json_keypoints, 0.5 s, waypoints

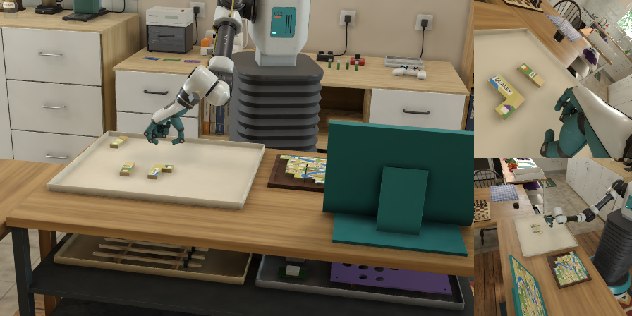R 559 -429 52, 0 0 -100, -8 -100 0, 23, tips 17 20 106, 16 73 108, 6 43 74, -10 40 66, -21 39 59. Base. Camera 2410 -463 708, -93 12 -35, 12 99 3
{"arm": {"points": [558.8, -428.9, 171.9, 560.4, -407.4, 51.9, 557.1, -450.2, 51.9], "thumb": [16.7, 20.4, 106.4], "index": [16.4, 73.4, 107.7], "middle": [6.3, 43.4, 74.0], "ring": [-9.7, 40.2, 65.9], "little": [-21.1, 38.8, 59.1]}, "base": [0.0, 0.0, 0.000]}

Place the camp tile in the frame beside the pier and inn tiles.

{"arm": {"points": [558.6, -429.1, 171.4, 560.5, -407.7, 51.4, 557.1, -450.6, 51.4], "thumb": [15.9, 20.0, 106.4], "index": [16.2, 73.4, 107.6], "middle": [6.3, 43.6, 73.7], "ring": [-9.7, 40.3, 65.2], "little": [-21.0, 39.0, 58.5]}, "base": [0.3, 1.2, -0.218]}
